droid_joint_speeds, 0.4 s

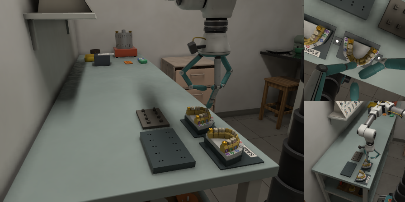R joints 91 33 -102 120 -97 79 1, 349 -35 74, 0 0 -100, -6 -100 0, 8, tips 0 0 200, 13 8 146, -14 8 146. Torso joints 404. Base. Camera 606 518 311, -15 -92 -36, -99 16 -1

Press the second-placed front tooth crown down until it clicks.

[0.04, 0.02, -0.06, 0.01, 0.00, -0.03, -0.57, 0.95, 0.000, 0.000, 0.000, 0.000, 0.000, 0.000, 0.000, 0.000, 0.000, -0.001, 0.000, 0.000, 0.000]
